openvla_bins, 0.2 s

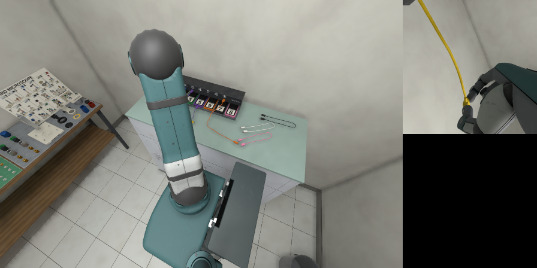R -177 -370 713, 35 -92 16, -92 -31 22, 2, tips 17 34 106, 20 56 108, 6 46 62. Base. Head -66 55. Camera 784, 0 -57 -82

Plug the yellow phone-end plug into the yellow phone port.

109 133 160 107 116 124 0 129 132 126 129 125 126 128 128 128 128 128 128 128 128
